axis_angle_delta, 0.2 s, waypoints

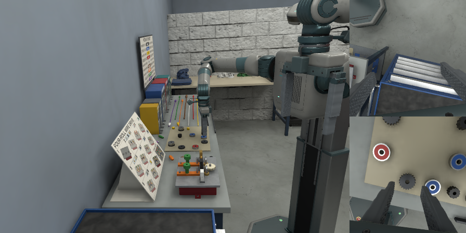R 417 -353 80, 0 0 -100, -29 -96 0, 52. L 510 491 449, 0 0 -100, 0 100 0, 128. Base. Camera 994 969 684, -27 -91 -33, -95 30 -5

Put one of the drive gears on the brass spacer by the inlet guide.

right position: -0.1 0.1 -1.6
left position: 0.0 0.0 0.0; rotation: -0.13 -0.91 0.38 0.1
base: 0.0 0.0 0.0
